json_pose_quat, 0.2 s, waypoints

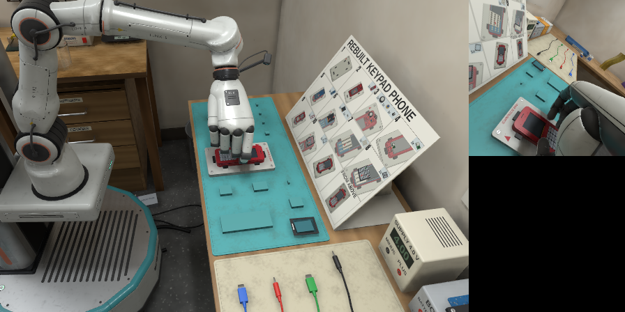R 616 -103 30, 0 -2 -100, 14 -99 2, 24, tips 24 34 155, 24 98 156, 9 61 105, -14 57 94, -30 56 84. Base. Camera 564 -819 704, 4 72 -69, 100 -4 2
{"arm": {"position": [0.616, -0.103, 0.030], "rotation": [0.011, 0.998, 0.069, 0.000], "gripper": 0.024, "thumb": [0.024, 0.034, 0.155], "index": [0.024, 0.098, 0.156], "middle": [0.009, 0.061, 0.105], "ring": [-0.014, 0.057, 0.094], "little": [-0.030, 0.056, 0.084]}, "base": [0.000, 0.000, 0.000]}

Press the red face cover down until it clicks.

{"arm": {"position": [0.616, -0.102, 0.030], "gripper": 0.021, "thumb": [0.024, 0.037, 0.155], "index": [0.024, 0.096, 0.156], "ring": [-0.014, 0.057, 0.093]}}
